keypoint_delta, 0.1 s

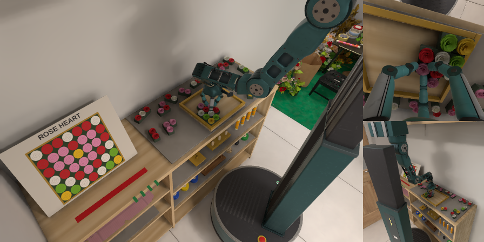R 149 913 897, 0 100 0, -91 0 -42, 25, tips 0 -22 152, 17 10 152, -18 11 153. Base. Camera 1731, 0 76 65, 100 0 0

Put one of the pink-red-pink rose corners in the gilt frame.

R500499500488500494512500506t500499500i499500500m501500500 B500500500
